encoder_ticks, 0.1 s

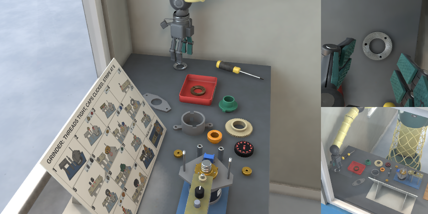R joints 103 39 31 48 -43 -64 20, 917 -615 68, 0 1 -100, -47 -88 -1, 68. Torso joints 731. Base. Camera 845 585 760, 11 -77 -63, -99 -10 -5
3220,2488,2400,2593,1554,1324,2274,68,731,0,0,2048

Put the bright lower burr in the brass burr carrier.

3207,2485,2404,2569,1556,1323,2261,68,731,0,0,2048
